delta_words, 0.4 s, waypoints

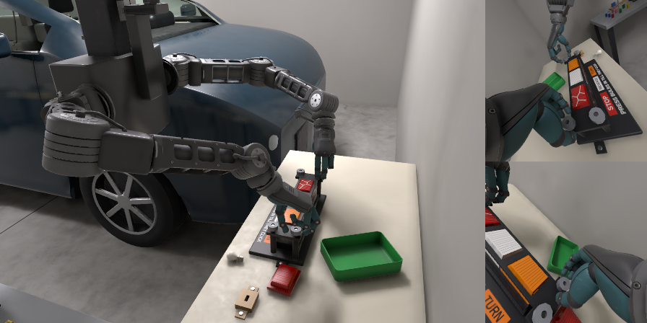R 101 553 709, 1 100 -1, 99 -1 -11, 34, tips 15 22 124, 24 71 125, 7 71 125, -10 40 66. L 213 553 989, 0 100 0, 9 0 100, 34, tips 15 -22 124, 24 -71 125, 6 -71 125, -10 -40 66. Base. Camera 1517, -3 45 89, 100 6 0

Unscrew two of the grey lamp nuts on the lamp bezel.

R right 1 away 1 cw 46 tipright 1 open 1t500499500i500500500m500500500r500500500 L right 0 cw 44t500500500i500500500m500500500r500500500 B500500500
